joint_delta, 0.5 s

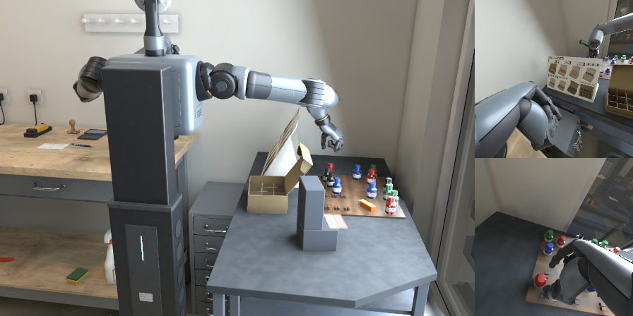R joints 11 83 -22 76 -122 67 -71, 506 -603 147, 31 15 -94, -20 -96 -22, 21, tips 17 20 124, 26 72 125, 6 44 75, -13 40 66. L joints 52 47 -34 136 74 -86 54, 420 -17 396, -26 -19 -95, -78 62 9, 0, tips 24 -44 80, 23 -47 124, 6 -44 75, -13 -40 67. Torso joints 773. Base. Camera -1327 -502 723, 93 16 -33, 17 -99 0

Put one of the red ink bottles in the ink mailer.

R524434470426454427465500t500500500i500500500m500500499r500500500 L500500500500501500500500t500500500i500500500m500500500r500500500 B500500500
